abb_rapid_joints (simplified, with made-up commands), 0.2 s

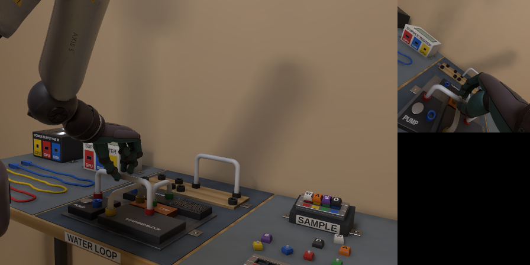R joints 28 44 49 145 17 -57 -38, 420 136 102, 32 10 -94, 91 26 33, 14, tips 15 33 125, 24 62 125, 6 62 126, -10 41 64, -22 40 58. Torso joints 690. Camera 20 -558 328, 65 74 -17, 75 -66 4
MoveAbsJ [27.8,43.9,49.4,144.7,16.8,-56.6,-38.2], v10, fine, tool0;
g_MoveTo 14.3;
Set_thumb [15.2,32.7,124.6];
Set_index [23.7,61.8,125.3];
Set_middle [5.9,62.3,125.6];
Set_ring [-9.8,41.3,63.8];
Set_little [-21.6,40.1,58.3];
Set_torso [689.7];

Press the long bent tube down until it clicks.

MoveAbsJ [26.9,46.1,48.1,144.0,15.6,-58.1,-38.5], v50, fine, tool0;
g_MoveTo 14.7;
Set_thumb [15.3,32.3,124.7];
Set_index [23.9,62.6,125.5];
Set_middle [5.9,62.5,125.6];
Set_ring [-9.8,41.3,64.5];
Set_little [-21.6,39.1,59.1];
